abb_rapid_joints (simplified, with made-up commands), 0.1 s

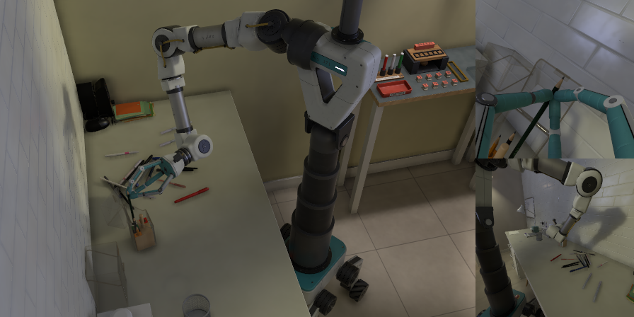R joints 48 68 -116 101 -65 -76 -124, 539 -366 236, 100 -8 -2, -8 -100 2, 1, tips 0 -9 198, 5 3 199, -5 3 199. Torso joints 497. Base. Camera 1171 600 1554, -53 -44 -72, -64 76 0
MoveAbsJ [48.2,68.1,-116.1,101.2,-65.2,-76.0,-124.4], v10, fine, tool0;
g_MoveTo 0.6;
Set_thumb [0.0,-9.3,198.3];
Set_index [4.5,2.9,198.9];
Set_middle [-4.6,2.8,198.8];
Set_torso [497.5];
Set_base [0.0,0.0,0.0];

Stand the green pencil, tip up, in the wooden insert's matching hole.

MoveAbsJ [48.4,66.8,-117.4,99.7,-64.9,-76.9,-123.5], v60, fine, tool0;
g_MoveTo 0.0;
Set_thumb [0.0,-4.3,196.7];
Set_index [-2.6,-1.7,195.8];
Set_middle [2.6,-1.8,195.7];
Set_torso [498.3];
Set_base [0.0,0.1,0.0];
